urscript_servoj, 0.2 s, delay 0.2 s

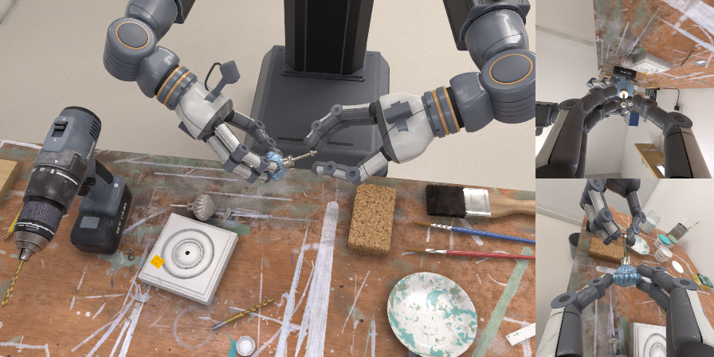R joints 6 89 174 62 -75 -26, 725 -34 127, 34 82 -46, 87 -9 48, 30, tips 0 -24 144, 12 24 146, -12 23 146. L joints 7 91 211 63 -87 -170, 719 37 146, 17 -88 -45, 96 25 -11, 20, tips 0 19 146, 12 -18 147, -12 -18 147. Torso joints 519. Camera 1081 48 660, -52 -13 -85, -15 99 -6
servoj([0.1084, 1.5571, 0.174, 1.0773, -1.3110, -0.4469]) # right
rq_move(194) # right
set_thumb([0.000, -0.024, 0.144]) # right
set_index([0.012, 0.024, 0.146]) # right
set_middle([-0.012, 0.023, 0.146]) # right
servoj([0.1297, 1.5824, 0.211, 1.1068, -1.5164, -2.9747]) # left
rq_move(215) # left
set_thumb([0.000, 0.019, 0.146]) # left
set_index([0.012, -0.018, 0.147]) # left
set_middle([-0.012, -0.018, 0.147]) # left
set_torso([0.519])

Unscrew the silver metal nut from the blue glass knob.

rq_move(224) # right
set_thumb([0.000, 0.005, 0.131]) # right
set_index([0.012, 0.000, 0.137]) # right
set_middle([-0.012, -0.003, 0.135]) # right
servoj([0.1300, 1.5776, 0.209, 1.1244, -1.5095, -2.9695]) # left
rq_move(249) # left
set_thumb([0.000, 0.006, 0.142]) # left
set_index([0.012, -0.008, 0.144]) # left
set_middle([-0.012, -0.008, 0.144]) # left
